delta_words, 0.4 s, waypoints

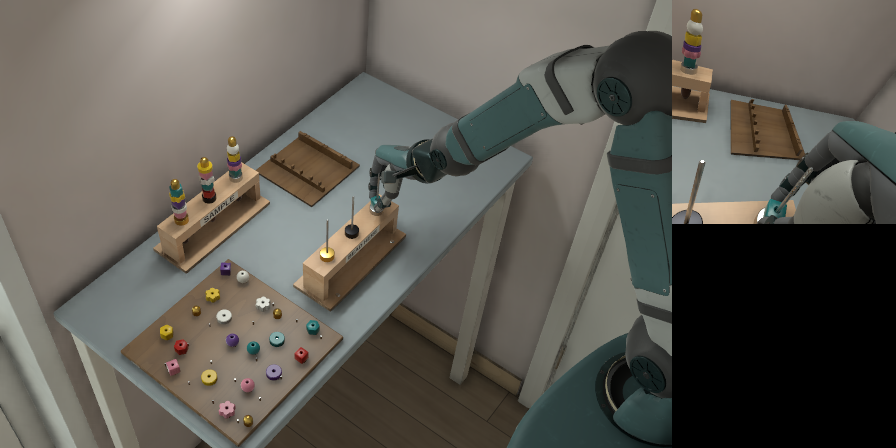R 83 989 952, -26 96 -8, -28 0 96, 5, tips 16 32 124, 16 60 125, 7 44 68. Base. Camera 1090, 1 74 67, 100 -2 0

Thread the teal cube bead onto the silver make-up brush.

R right 0 tipaway 0 open 10t500492500i500508500m500500503 B500500500
